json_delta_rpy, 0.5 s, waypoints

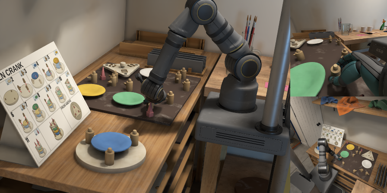R 387 -13 901, 55 -44 -71, -63 -78 0, 33, tips 13 16 105, 18 62 106, 4 62 106. Base. Camera -5 1542 1589, 24 -89 -39, -96 -28 6

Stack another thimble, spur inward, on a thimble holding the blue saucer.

{"arm": {"position": {"x": 0.0, "y": 0.1, "z": 0.0}, "grip": 0.10, "thumb": {"thumb_x": 0.9, "thumb_y": 17.3, "thumb_z": -3.0}, "index": {"index_x": -0.7, "index_y": -12.9, "index_z": -2.0}, "middle": {"middle_x": -0.1, "middle_y": -9.2, "middle_z": -1.9}}, "base": {"forward": 0.2, "left": -0.1, "turn_left": 0.0}}
